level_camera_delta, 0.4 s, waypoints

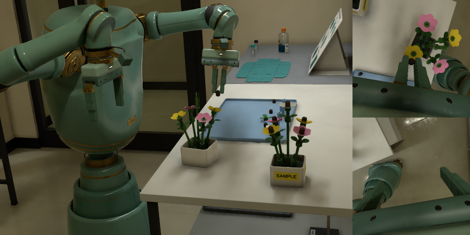R -202 374 1185, 0 100 0, -42 0 -91, 110. L 96 433 1480, -15 94 -29, -96 -8 25, 12. Base. Camera 1457, -3 33 94, 100 8 0

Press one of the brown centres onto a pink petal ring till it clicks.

R500500500500500500500 L466475419507484502488 B500500500
